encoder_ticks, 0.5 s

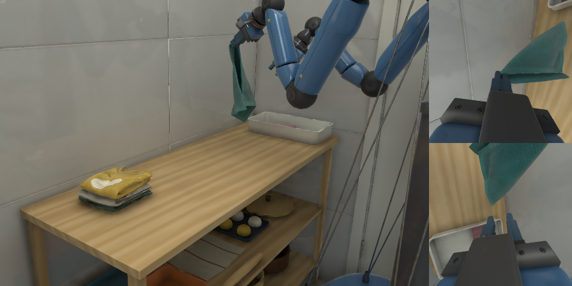R joints -18 23 111 19 -98 -93, 579 19 305, 41 48 -78, 73 34 60, 28. L joints -1 21 134 -6 -103 -87, 587 218 415, 78 9 -62, -62 -6 -78, 3. Torso joints 724. Base. Camera -655 1147 526, 79 -54 -31, -56 -83 2
1840,2306,3308,2266,930,986,28,2031,2286,3569,1979,874,1060,3,724,0,0,2048

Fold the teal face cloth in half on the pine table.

1843,2306,3309,2268,926,986,28,2028,2284,3572,1977,877,1062,0,724,1,100,2214
